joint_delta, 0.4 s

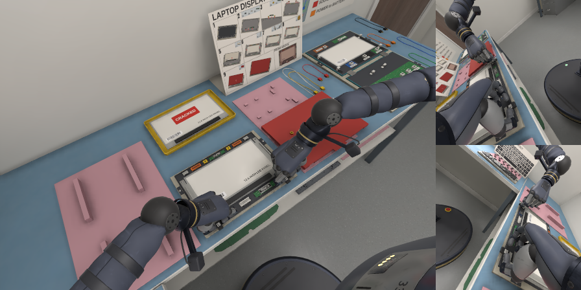R joints 74 61 -96 122 96 -45 -36, 373 -133 14, -3 1 -100, 3 100 1, 9, tips 18 30 107, 19 63 108, 7 44 67, -10 41 58, -22 41 52. L joints 70 54 -90 119 95 -50 -37, 381 105 13, -3 -1 -100, 6 100 -1, 9, tips 18 -30 106, 18 -63 107, 7 -44 66, -10 -41 58, -22 -41 52. Torso joints 644. Base. Camera 216 185 634, 50 -30 -82, -57 -82 -5

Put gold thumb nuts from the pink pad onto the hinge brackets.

R520508514496439512622499t500500500i499501500m500500507r500499507l501499506 L521506513496440514622500t500500500i500500500m500501508r500500504l501502506 B500500500
